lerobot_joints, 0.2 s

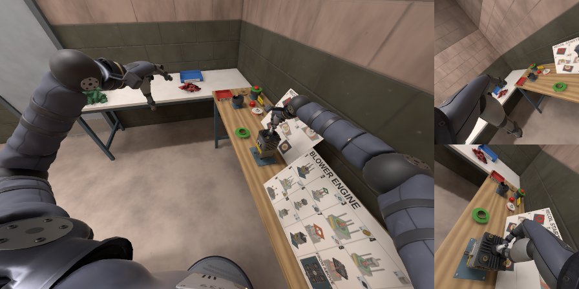R joints 79 16 -81 51 63 -53 25, 757 -95 1079, 3 0 -100, 97 25 2, 0, tips 14 38 125, 17 57 126, 6 45 69, -10 42 62, -22 41 55. L joints 38 66 -3 128 57 -77 33, 519 329 1325, 47 -4 -88, -88 8 -47, 96, tips 15 13 123, 24 -106 124, 6 -106 126, -10 -40 66, -22 -39 60. Torso joints 842. Base. Camera 127 22 1554, 66 19 -72, 27 -96 0
{"right_j1.pos": 79.5, "right_j2.pos": 15.7, "right_j3.pos": -81.2, "right_j4.pos": 50.8, "right_j5.pos": 62.5, "right_j6.pos": -52.6, "right_j7.pos": 25.4, "right_grip.pos": 0, "right_thumb_x.pos": 14.3, "right_thumb_y.pos": 38.1, "right_thumb_z.pos": 125.0, "right_index_x.pos": 16.6, "right_index_y.pos": 57.2, "right_index_z.pos": 125.7, "right_middle_x.pos": 6.3, "right_middle_y.pos": 45.2, "right_middle_z.pos": 69.2, "right_ring_x.pos": -9.8, "right_ring_y.pos": 42.2, "right_ring_z.pos": 62.0, "right_little_x.pos": -21.8, "right_little_y.pos": 40.8, "right_little_z.pos": 55.3, "left_j1.pos": 37.5, "left_j2.pos": 66.2, "left_j3.pos": -3.4, "left_j4.pos": 127.7, "left_j5.pos": 56.8, "left_j6.pos": -76.9, "left_j7.pos": 33.2, "left_grip.pos": 100, "left_thumb_x.pos": 14.8, "left_thumb_y.pos": 12.7, "left_thumb_z.pos": 122.8, "left_index_x.pos": 23.9, "left_index_y.pos": -106.0, "left_index_z.pos": 124.2, "left_middle_x.pos": 6.4, "left_middle_y.pos": -105.9, "left_middle_z.pos": 125.7, "left_ring_x.pos": -9.7, "left_ring_y.pos": -40.2, "left_ring_z.pos": 66.1, "left_little_x.pos": -21.6, "left_little_y.pos": -39.0, "left_little_z.pos": 59.6, "t1.pos": 841.9, "forward.pos": 0.0, "left.pos": 0.0, "turn_left.pos": 0.0}

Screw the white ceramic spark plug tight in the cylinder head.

{"right_j1.pos": 79.5, "right_j2.pos": 15.6, "right_j3.pos": -81.3, "right_j4.pos": 50.8, "right_j5.pos": 62.5, "right_j6.pos": -52.6, "right_j7.pos": 25.5, "right_grip.pos": 3, "right_thumb_x.pos": 17.3, "right_thumb_y.pos": 33.1, "right_thumb_z.pos": 125.0, "right_index_x.pos": 14.6, "right_index_y.pos": 62.2, "right_index_z.pos": 125.7, "right_middle_x.pos": 6.3, "right_middle_y.pos": 45.1, "right_middle_z.pos": 68.3, "right_ring_x.pos": -9.8, "right_ring_y.pos": 42.2, "right_ring_z.pos": 62.1, "right_little_x.pos": -21.6, "right_little_y.pos": 40.8, "right_little_z.pos": 55.3, "left_j1.pos": 37.5, "left_j2.pos": 66.2, "left_j3.pos": -3.4, "left_j4.pos": 127.7, "left_j5.pos": 56.8, "left_j6.pos": -76.8, "left_j7.pos": 33.2, "left_grip.pos": 100, "left_thumb_x.pos": 14.8, "left_thumb_y.pos": 12.8, "left_thumb_z.pos": 123.1, "left_index_x.pos": 23.8, "left_index_y.pos": -106.3, "left_index_z.pos": 124.2, "left_middle_x.pos": 6.4, "left_middle_y.pos": -105.7, "left_middle_z.pos": 125.6, "left_ring_x.pos": -9.8, "left_ring_y.pos": -40.3, "left_ring_z.pos": 65.4, "left_little_x.pos": -20.6, "left_little_y.pos": -39.1, "left_little_z.pos": 59.1, "t1.pos": 841.9, "forward.pos": 0.0, "left.pos": 0.0, "turn_left.pos": 0.0}
